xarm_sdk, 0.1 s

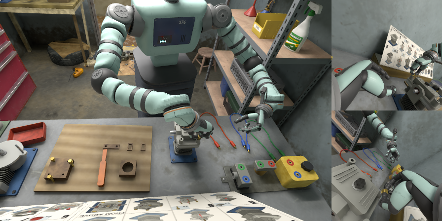R 561 -41 159, -1 3 -100, 17 99 3, 3, tips 14 27 90, 15 48 92, 5 38 53. L 542 136 156, -20 -95 -26, -98 21 0, 12, tips 13 -22 104, 13 -56 105, 5 -37 62. Base. Camera 871 -292 678, -65 24 -72, 29 96 6
right.set_servo_cartesian([560.9, -41.2, 159.4, 178.3, -1.0, 170.2])
right.set_gripper_position(30)
right.move_thumb(14.3, 27.5, 90.1)
right.move_index(15.3, 48.1, 91.7)
right.move_middle(5.3, 37.7, 52.6)
left.set_servo_cartesian([541.8, 135.6, 156.4, 179.8, -75.1, -101.8])
left.set_gripper_position(122)
left.move_thumb(12.7, -22.3, 104.2)
left.move_index(12.9, -56.4, 105.3)
left.move_middle(5.5, -36.6, 62.4)
base.move(0.0, 0.0, 0.0)

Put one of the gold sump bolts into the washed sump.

right.set_servo_cartesian([560.8, -42.0, 161.2, 179.7, -0.3, 158.0])
right.set_gripper_position(0)
right.move_thumb(16.2, 34.5, 87.1)
right.move_index(17.3, 39.1, 86.7)
right.move_middle(5.3, 37.2, 53.2)
left.set_gripper_position(125)
left.move_thumb(12.9, -22.4, 104.4)
left.move_index(12.5, -56.0, 105.1)
left.move_middle(5.4, -36.6, 62.6)
base.move(0.0, 0.1, 0.0)
